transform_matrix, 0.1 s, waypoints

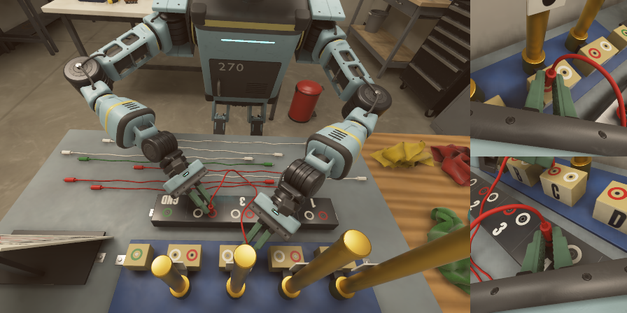R 606 -98 64, 56 64 -52, 76 -65 1, 12. L 718 8 85, 61 -59 -54, -70 -71 -1, 12. Base. Camera 869 -48 593, -64 3 -76, -1 100 5
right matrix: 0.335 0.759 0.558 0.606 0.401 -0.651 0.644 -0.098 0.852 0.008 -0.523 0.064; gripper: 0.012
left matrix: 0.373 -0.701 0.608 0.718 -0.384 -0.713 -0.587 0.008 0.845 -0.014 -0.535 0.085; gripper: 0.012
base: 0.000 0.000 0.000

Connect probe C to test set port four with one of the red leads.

right matrix: 0.343 0.758 0.555 0.605 0.405 -0.652 0.640 -0.098 0.847 0.005 -0.531 0.038; gripper: 0.000
left matrix: 0.373 -0.701 0.608 0.718 -0.383 -0.713 -0.587 0.009 0.845 -0.014 -0.535 0.060; gripper: 0.000
